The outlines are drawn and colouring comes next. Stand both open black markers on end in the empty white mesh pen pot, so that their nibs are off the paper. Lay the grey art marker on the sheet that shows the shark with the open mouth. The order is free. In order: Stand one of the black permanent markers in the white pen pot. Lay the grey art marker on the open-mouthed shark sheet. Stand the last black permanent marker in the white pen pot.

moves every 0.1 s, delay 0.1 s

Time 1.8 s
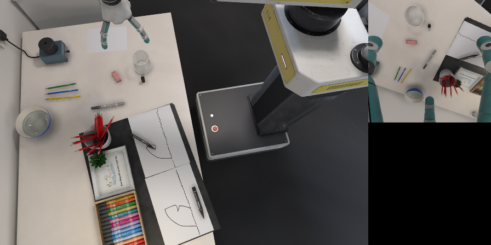C574 R451671379500600500517500401142t500418647i571541647m429541647e476609377

hold
R503500493500502500500t500504500i497498500m503498500
R509500481500505500500t500507500i494497500m506497500
R516500465500510500500t500510500i492495500m508495500
R523500451500514500500t500510500i491495500m509495500
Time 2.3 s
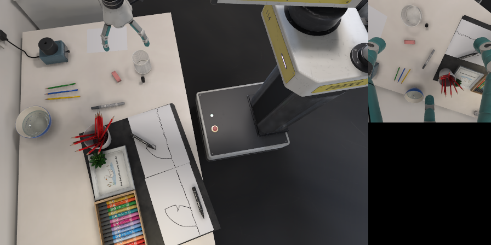C574 R453671374500600500512500401136t500424647i566538647m434538647e477609375

R526500443500516500500t500508500i491495500m509495500
R528500442500516500500t500506500i491495500m509495500
R527500442499515500500t500505500i491495500m509495500
R528500442499515500500t500506500i491495500m509495500
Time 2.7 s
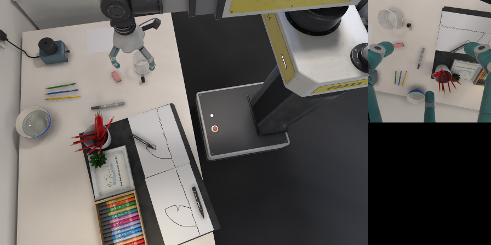C574 R463671352500600501491501400111t500435647i554532647m446532647e487609357

R527500441499515500500t500507500i491495500m509495500
R528500440499515500500t500508500i491494500m509494500
R527500440499515500500t500508500i490494500m510494500
R528500440499515499500t500508500i490494500m510494500
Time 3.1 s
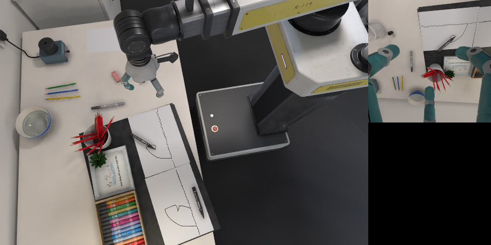C574 R474671328500600501470500404088t500444647i543525647m456525647e497609339

R527500441499515499500t500508500i490494500m510495500
R527500442499514500500t500508500i490495500m510495500
R527500442499514500500t500508500i495497500m505497500
R527500441499515500500t500509499i496498499m504497499
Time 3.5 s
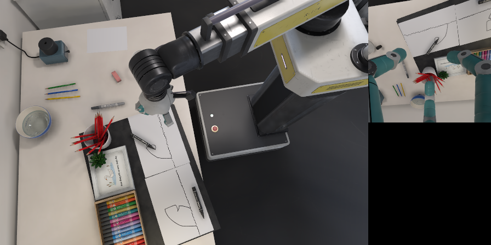C574 R485671305500600501452500412064t500454647i532518647m468519647e506609320

R527500441499516499500t500510500
R527500441499516499500t500504499i494496498m506497498
R528500441499515500500t500513496i480488493m520489493
R527500442499516500500t500502500i500500501m500500501
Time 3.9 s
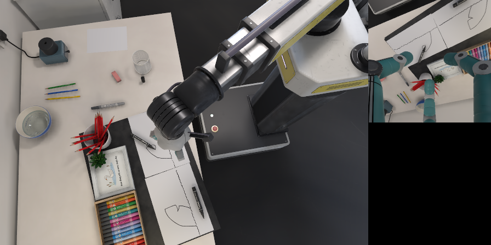C574 R496671281500600500434500425049t500464646i527515645m473515645e514609300

R527500442499516500500t500503500i499500500m501499500
R527500442500517499500t500498502i510506503m490505503
R528500441500518499500
R528500440499518499500m495503501
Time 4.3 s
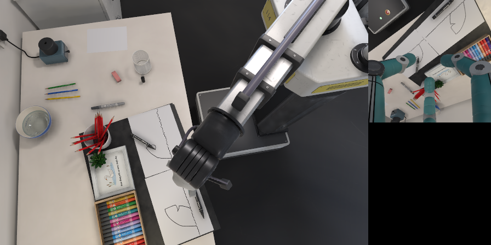C574 R507671258500600501419500441044t500468646i525515646m475514646e522609280

R526500444499518500500
R523500450499516500500
R518500460499513500500
R513500471499510499500
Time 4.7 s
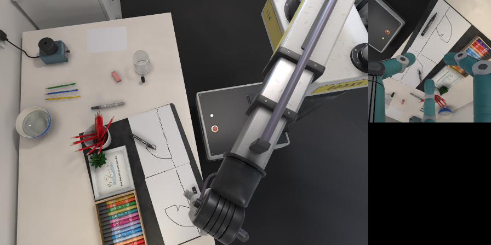C574 R517671236500600500408500462050t500467647i528516646m471516646e529609259

R508500483500506499500
hold
hold
R500500501499500500500
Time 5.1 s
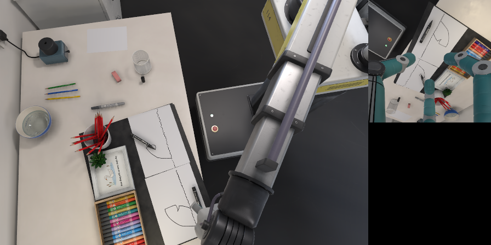C574 R519671229500600501405500469050t500467647i528516646m471516646e531609251

hold
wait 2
R499502500
R499506500e500506500
R500510500e500510500
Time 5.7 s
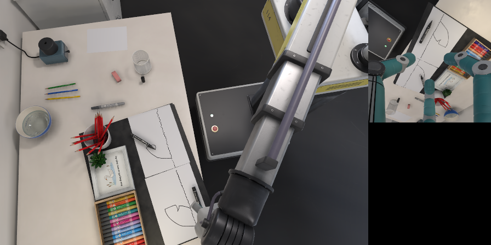C574 R519671230500600500405500469050t500467647i528516646m471516646e531609252

R500514500e501514500
R500518501e501518500
R500522500e500522500
R500526500e500523500
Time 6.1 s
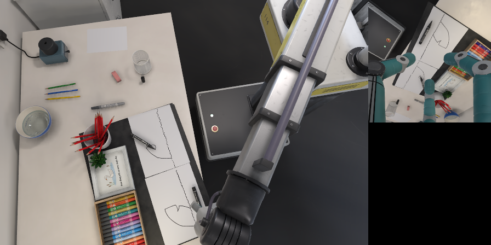C574 R519676230500600500405500469050t500467647i528516646m471516646e531615252

R500529500e500524499
R500531500e500524500
R500531500e500524500
R500531500e500524500
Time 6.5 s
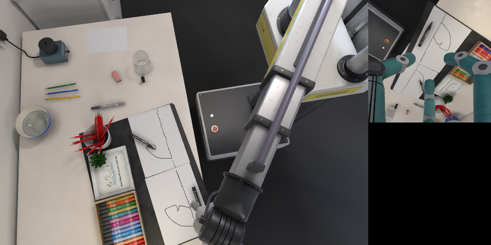C574 R519687230500600500405500469050t500467647i528516646m471516646e531627252

R500531501e500524500
R500530501e500524500
R500531500e500524500
R500531500e500524499
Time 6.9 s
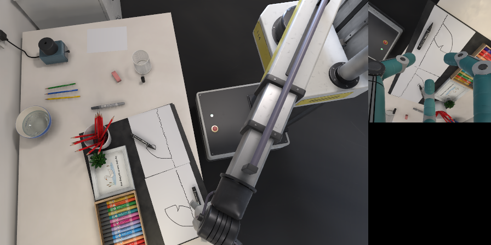C574 R519696230500600500405500469050t500467647i528516646m471516646e531634252

R500531500e500524499
R500531500e500524500
R500530500e500524499
R500530500e500524499
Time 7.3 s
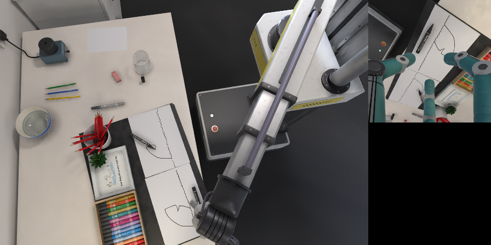C574 R519706230500600500405500469050t500467647i528516646m471516646e531644252

R500530500e500524500
R500530500e500524500
R500530500e500524500
R500530500e500524500
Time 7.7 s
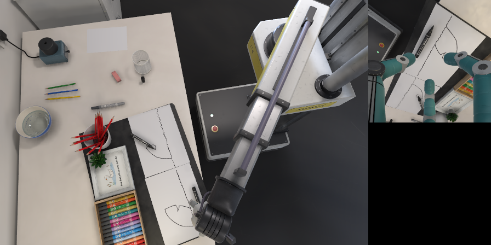C574 R519716230500600500405500469050t500467647i528516646m471516646e531654252

R500530500e500524500
R500531500e500524500
R500531500e500524500
R500531500e500524500
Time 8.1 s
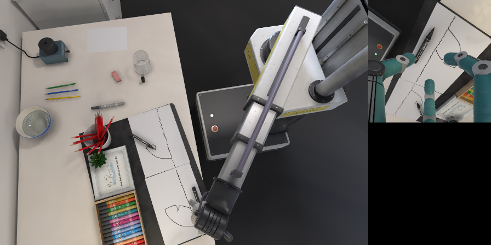C574 R519726230500600500405500469050t500467647i528516646m471516646e531664252

R500531500e500524500
R500531501e500524500
R500531501e500524500
R500531500e500524500
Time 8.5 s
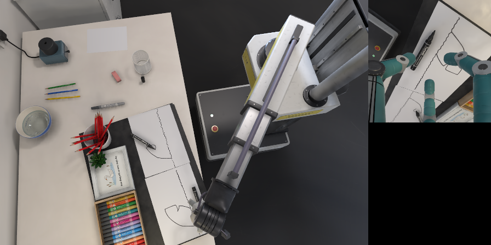C574 R519737230500600500405500469050t500467647i528516646m471516646e531677252

R500530500e500524499
R500530500e500524499
R500528500e500524500
R500525500e500524499
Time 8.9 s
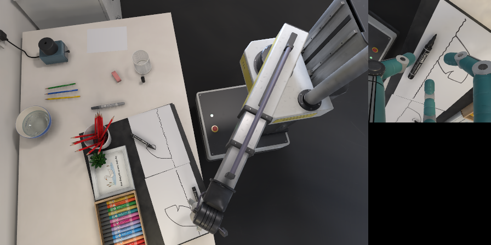C574 R519746230500600500405500469050t500467647i528516646m471516646e531684252

R500520500e500520499
R500513500e500513500
R500506500e500506499
hold
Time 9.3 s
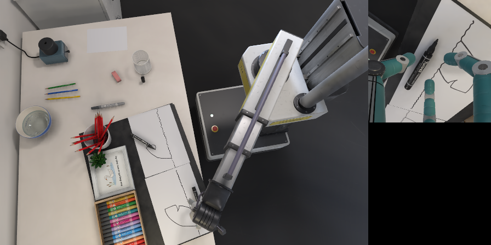C574 R519754230500600500405500469050t500467647i528516646m471516646e531692252

hold
hold
R500503500
R500509500e500509500
R500516500e500517500
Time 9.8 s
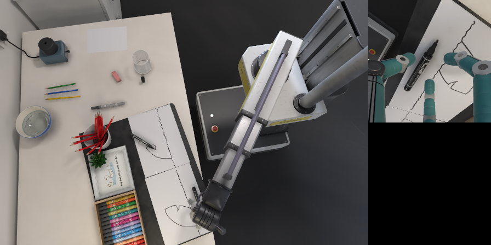C574 R519755230500600500405500469050t500467647i528516646m471516646e531693252

R500519500e500519500
R500516500e500516500
hold
hold
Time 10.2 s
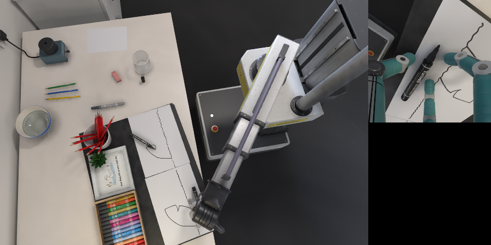C574 R519762229500600500405500469050t500467647i528516646m471516646e531700252

hold
hold
Rt500501500
Rt500504500i497498500m503498500
Rt500505500i496498500m504498500
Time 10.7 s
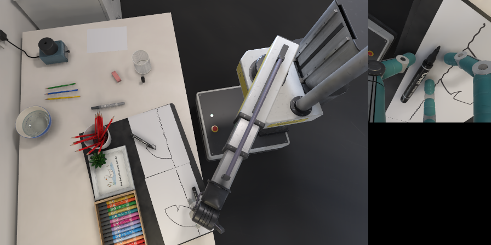C574 R519762230500600500405500469049t500468647i528516646m471516646e531700252

Rt500505500i496498500
Rt500505500i496498500m504498500
Rt500505500i496498500m504498500
Rt500505500i496498500m504498500
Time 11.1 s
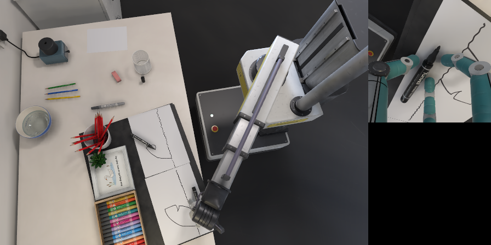C574 R519762230500600500405500469038t500475647i524514646m476514646e531700252

Rt500505500i496497500m504498500
Rt500505500i496497500m504498500
Rt500505500i496497500m504498500
Rt500505500i496498500m504498500
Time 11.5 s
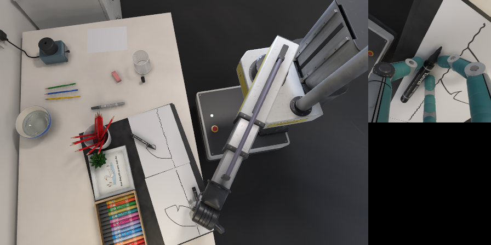C574 R519762230500600500405500469026t500481647i519511647m481512646e531700252

Rt500499500i496498500m499500500
Rt500499500i495497500
hold
Ri495496500
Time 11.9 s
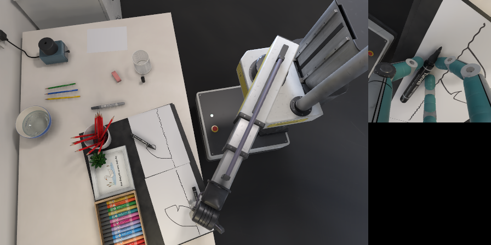C574 R519762230500600500405500469024t500480647i515509647m481512647e531700252

Rt500504498i497498498m503498499
Rt500509496i493495495m509495496
Rt500513495i489493493m513492494
Rt500512495i490492494
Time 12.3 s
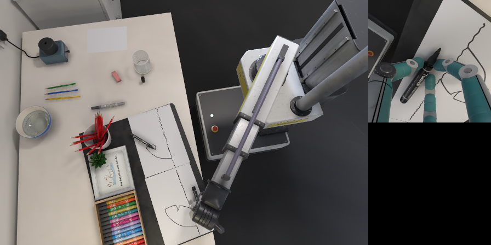C574 R519762230500600500405500469017t500482646i510508645m485510645e531700252

Ri492490494m505494497
Rt500512494i494489495m502494498
hold
Rt500511495i495488495
hold
R500499500
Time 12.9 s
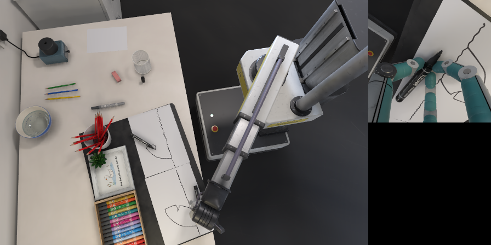C574 R519762230500600500405500469014t500482647i508508645m488509644e531700252

R500494500t500512494i496488495m501494499e500494500
R500485500e500485500
R500476501e500478500
R500470501e500475500
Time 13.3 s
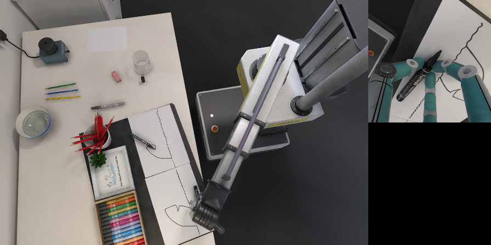C574 R519759229500600500405500469014t500481647i509507645m488508644e531698252

R500469500t500513494i497488496m500495499e500475500
R499469500e500476499
R500472500e500476499
R500479500e500479500
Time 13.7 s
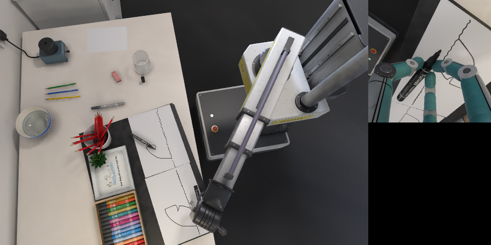C574 R519749230500600500405500469014t500481647i509507645m488508644e531688252

Rm499494499
hold
hold
R495500513497500496500
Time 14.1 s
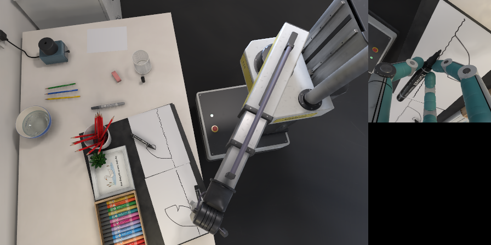C574 R519744230500600500405500469014t500481647i509507645m488508644e531682252

R489499528493500492500t500514493m498494499
R480497546488501489500
R476494556485502489500
R471492562484505490500
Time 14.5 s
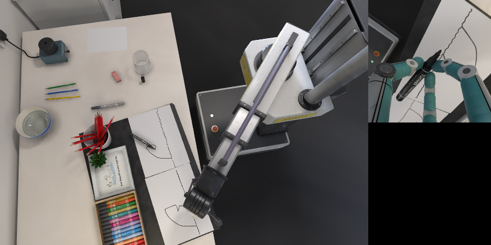C574 R516743239509599491405506469014t500481647i509507645m487508644e524682265

R469490562484507493500
R467490560485509495500
R467489559486510497500
R467489558487511498500
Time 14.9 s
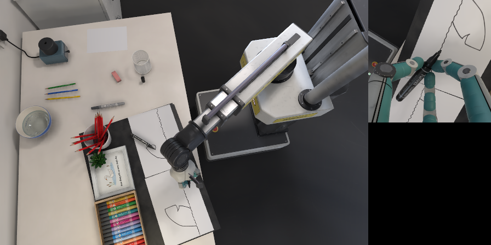C574 R502739266518592466403510477014t500481647i509507645m487508644e510682306

R467489558488511500500
R467490558489512501500
R467490558490512501500
R468489558490513502500
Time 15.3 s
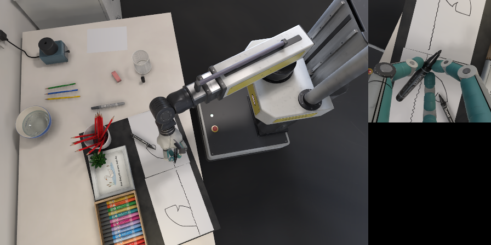C574 R491735286513585450401508489014t500481647i509507645m487508644e506682327

R468489559490513503500
R470489560491514504500
R470489560492514505500
R473489560492514505500
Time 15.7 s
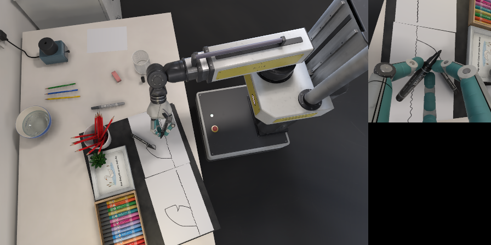C574 R478730309500578437400505506014t500481647i509507645m487508644e503682352

R474488559492513506500
R475488561493513506500
R476488562493514507500
R479487562494514507500
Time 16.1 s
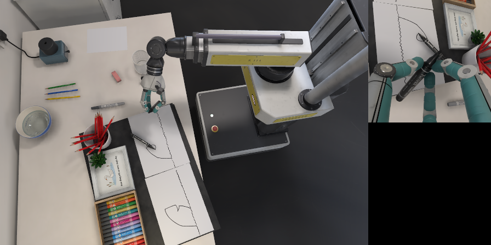C574 R467725333482569430403499524014t500481647i509507645m487508644e503682375

R481487561494513508500
R483486561495512508500
R484486562495512508500
R486485562495512509500
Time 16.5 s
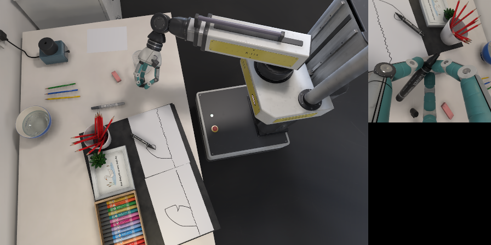C574 R459719358463560429409492541014t500481647i509507645m487508644e506682394

R487484561495512510500
R490484557496511510500
R492486551497510509500
R495489539498507507500
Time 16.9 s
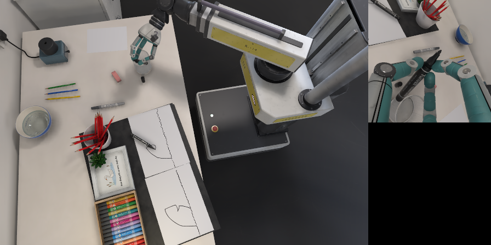C574 R453713382445549433419484556014t500481647i509507645m487508644e510682412

R497492527499505505500
R499496513
R499498505
R500500500500501500500
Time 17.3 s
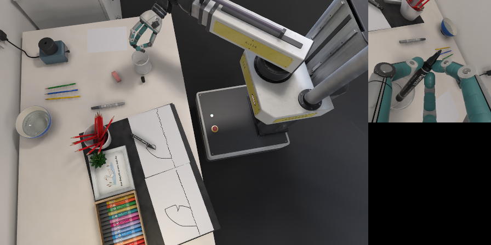C574 R452709395436544437424479562014t500481647i509507645m487508644e512682420

R500500500
hold
R500502500
R500507500e499507500
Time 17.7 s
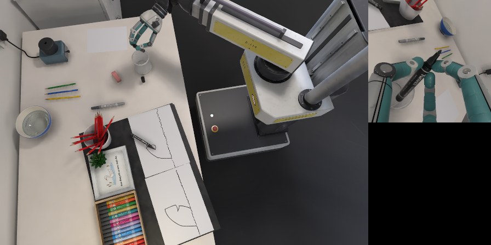C574 R452709395436544437425479563014t500481647i509507645m487508644e513682420

R500515500e499515500
R500524500e499521500
R500530500e498524499
R500531499e498525499
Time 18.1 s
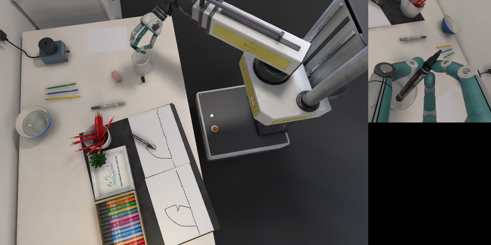C574 R452715395436544437425479563014t500481647i509507645m487508644e512687420

R500528500e499524500
R500526500e499524501
R500527500e499524501
R500527500e499524500
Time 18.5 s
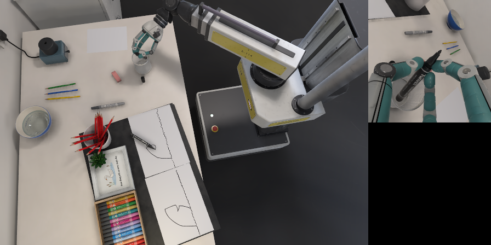C574 R452725395436545438425479562014t500481647i509507645m487508644e512698420

R500524500e500524501
R500517500e500521502
R500509500e500512501
hold
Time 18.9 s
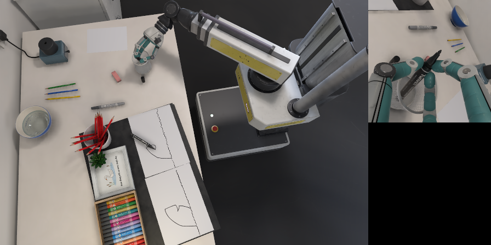C574 R452734395436544437425479563014t500481647i509507645m487508644e512707420

R500499500
hold
hold
hold
Rt500496499i498493498m498494500
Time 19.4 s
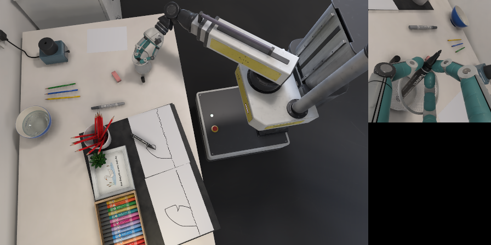C574 R452735395436544437425479563014t500481647i509507645m487508644e513708420

hold
Rt500496499i499494498
Rt500496499m501498500
Rt500496499m500499500
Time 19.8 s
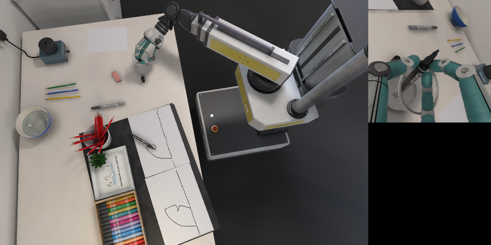C574 R452735395436544437425479563017t500474647i508503644m485503644e513708420

Rt500496499
Rt500495499
Rt500495501
Rt500497501
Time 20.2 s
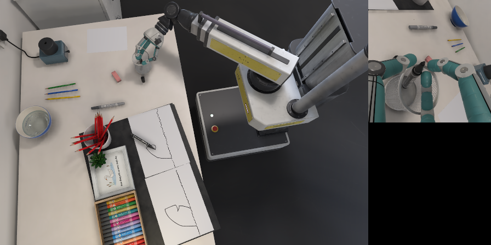C574 R452735395436544437425479563020t500469645i508500643m486502644e512708420

Rt500499501
hold
hold
hold
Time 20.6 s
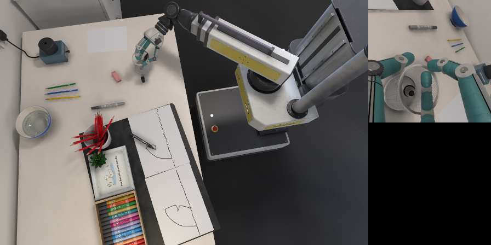C574 R452735395436544437425479563022t500466647i508500643m486502644e512708420

hold
R500497500
R500491500e499491501
R500483500e499483501
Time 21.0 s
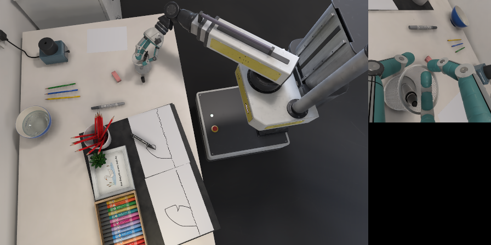C574 R452734395436544437425479563022t500466647i508500643m485502644e512708420

R500475500e500478501
R500470500e501476502
R500469500e501476502
R500471500e500476501
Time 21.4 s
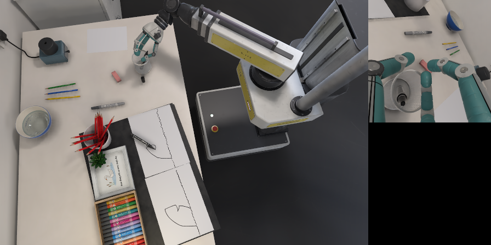C574 R452725395435542437425479563022t500466647i508500643m485502644e513700420

R500473500e500476501
R500474500e499476501
R500478500e499476500
R500485500e498482500
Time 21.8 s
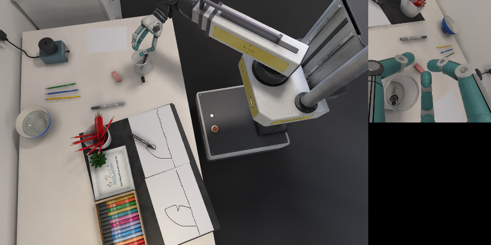C574 R452714395435543437425479563022t500466647i508500643m485502644e513687420

hold
hold
hold
hold
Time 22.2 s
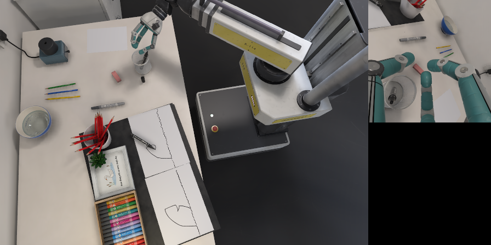C574 R452712395436544437425479563022t500466647i508500643m485502644e512685420

hold
R497502488503495502500t500506500i517514504m490512503
R493505474508489505500t500502500i520516504m487514503
R487508458513482508500i518513503m488512502
R485511450516477510500t500498500m493506500
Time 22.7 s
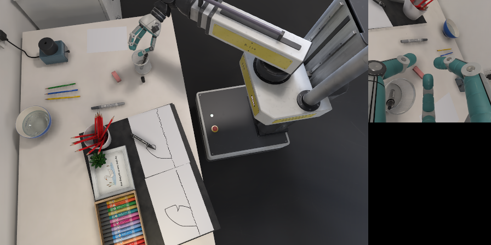C574 R450713390439545435421474556035t500469647i519510646m479511646e510685417

R484514448518475511500
R485516451519475511500
R486517455519475511500
R486518458518474510500
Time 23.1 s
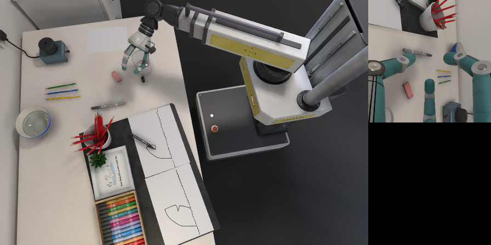C574 R445718370454554430414453520049t500467647i529516647m472516647e497685405

R486520462519474510500
R485521466519474510500
R485521470519474509500
R484521474519474509500
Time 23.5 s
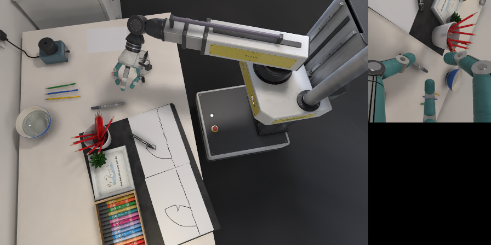C574 R439726355470567432422442476050t500467647i529516647m472516647e482685391

R483521478519474509500
R483521481519474508500
R481520485520475507500
R480519489520475506500
